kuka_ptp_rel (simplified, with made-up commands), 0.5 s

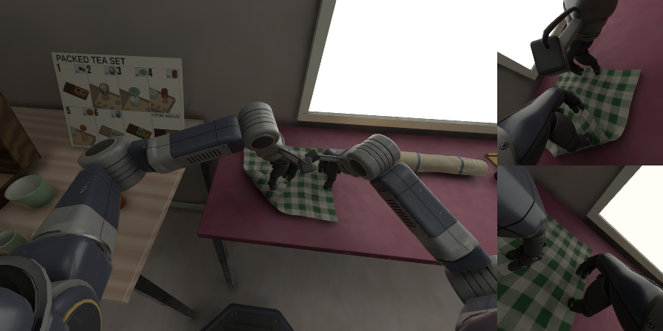R joints 46 57 -71 106 34 -87 42, 523 -175 798, 0 0 -100, 100 1 0, 48, tips 15 16 124, 24 78 125, 6 78 125, -10 40 66, -21 39 60. L joints 17 78 -76 95 62 -80 34, 466 -37 832, -11 9 -99, -76 64 14, 48, tips 15 -16 124, 23 -79 125, 6 -79 126, -10 -40 66, -22 -39 60. Torso joints 424. Base. Camera 112 9 1284, 66 8 -74, 12 -99 0

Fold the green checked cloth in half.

R: PTP_REL {A1 0.17, A2 -0.60, A3 -0.39, A4 -0.34, A5 -0.46, A6 0.12, A7 0.25}
R: GRIP(48.5)
L: PTP_REL {A1 0.06, A2 -0.27, A3 -0.18, A4 -0.15, A5 -0.21, A6 0.24, A7 -0.17}
L: GRIP(47.9)
